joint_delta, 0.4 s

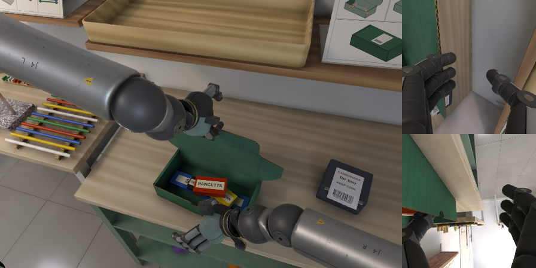R joints 97 42 -120 124 -22 1 -15, 415 21 68, 0 71 -71, -100 0 -1, 92, tips 0 -56 145, 23 54 147, 0 54 147, -23 54 147. L joints 135 15 -113 118 -70 -17 11, 598 40 313, 78 -1 -62, 62 0 78, 44, tips 0 35 145, 23 -27 146, 0 -27 146, -23 -27 146. Torso joints 694. Base. Camera 179 -173 763, 57 35 -75, 46 -88 -6

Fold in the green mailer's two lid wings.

R501499501497499506501485t500505501i500500500r500500500 L482490487512501473519512t500500500i500487502m500487501r500488501 T499 B500500500
